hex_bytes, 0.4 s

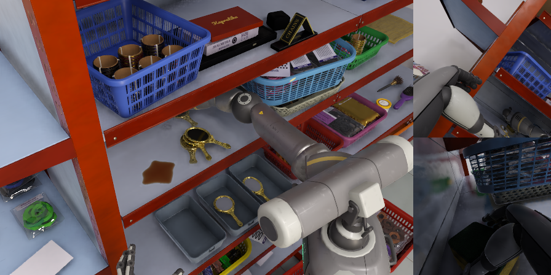R -53 846 1229, -7 58 81, 98 -12 18, 81, tips 13 -10 103, 18 89 104, 3 90 105, -11 90 102, -24 88 86. L -85 665 377, 33 1 95, 91 27 -31, 81, tips 13 10 103, 18 -89 104, 3 -89 105, -11 -90 102, -24 -88 86. Camera 1976, 1 68 73, 100 -2 0

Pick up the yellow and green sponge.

7FA7FB80F800800800000800800800800800800800800800800800800800800800800800800800800800000800800800800800800800800800800800800800800800
